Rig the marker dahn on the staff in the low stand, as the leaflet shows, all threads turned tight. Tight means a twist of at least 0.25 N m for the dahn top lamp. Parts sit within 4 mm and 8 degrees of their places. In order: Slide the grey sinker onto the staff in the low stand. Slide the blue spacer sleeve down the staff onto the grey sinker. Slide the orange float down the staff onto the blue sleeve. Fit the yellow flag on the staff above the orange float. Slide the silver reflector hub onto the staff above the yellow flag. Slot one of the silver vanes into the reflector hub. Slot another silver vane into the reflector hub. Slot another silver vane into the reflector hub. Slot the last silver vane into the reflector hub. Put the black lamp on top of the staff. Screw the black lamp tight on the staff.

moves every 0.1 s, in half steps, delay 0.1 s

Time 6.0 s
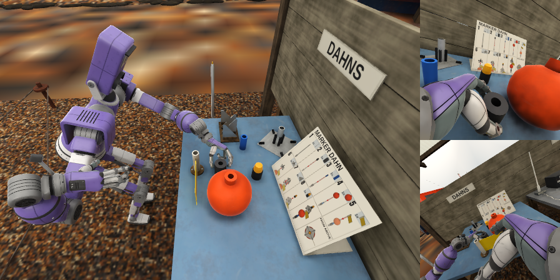C544 R414635360526547584595500470096t515488623i521606624m504606625r487607622e358683344 L509698409503564423400500495064t515492624i523412626m506414625r490460566e435687501

Lt500495500i500504500m500505500
Lt500496500i500504500m500505500
Lt500496500i500504500m500505500
Lt500501500i500504500m500505500
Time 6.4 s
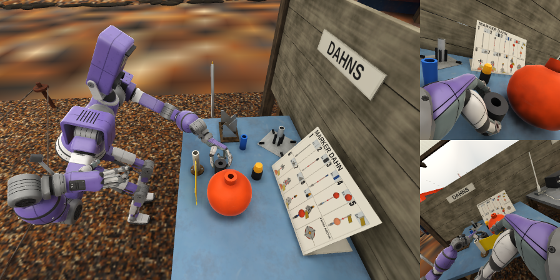C544 R414635360526547584595500470096t515488623i521606624m504606625r487607622e358683344 L509698409503564423400500495054t515488624i523416626m506420625r490460566e435687501

Li500504500m500500499
Li500505500
Li500505500
L500500500t500498500i500501500
Lt501484498i500507499m500507499r500500498
Lt502469494i499514497m499514497r500500497
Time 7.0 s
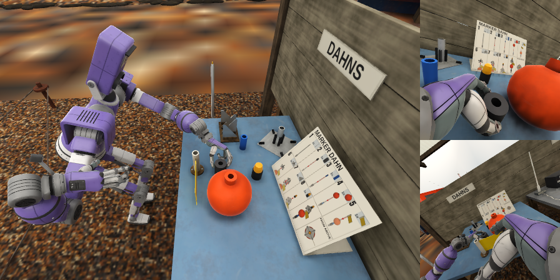C544 R414635360526547584595500470096t515488623i521606624m504606625r487607622e358683344 L510698409503564423400500495052t515488624i523422626m506421625r490460566e435686501

Lt503460489i498520495m499519495
Lr500500497
Lt504460488i498522495m500520495r500500497
hold
Lr500500497
